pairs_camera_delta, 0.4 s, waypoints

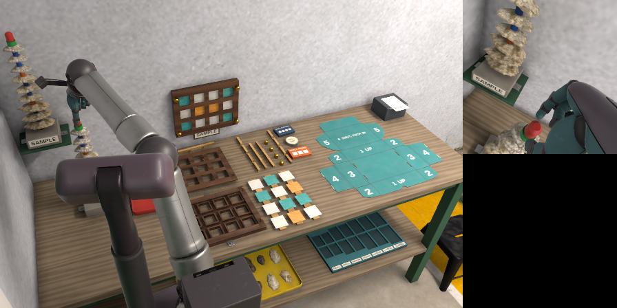R -490 -117 1311, -16 80 58, -37 -59 72, 19, tips 15 23 124, 15 71 126, 6 43 73, -10 40 64, -22 40 57. Base. Camera 1152, 1 -77 -64

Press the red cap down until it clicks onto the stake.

position x=+2 y=-13 z=-13 rotation rx=+1.2 ry=+2.4 rz=-2.9 grip=-1 thumb thumb_x=+1 thumb_y=-1 thumb_z=+0 index index_x=+1 index_y=+0 index_z=+0 middle middle_x=+0 middle_y=+0 middle_z=+0 ring ring_x=+0 ring_y=+0 ring_z=+2 little little_x=+0 little_y=+0 little_z=+3 | base forward=+0 left=-1 turn_left=+0.0
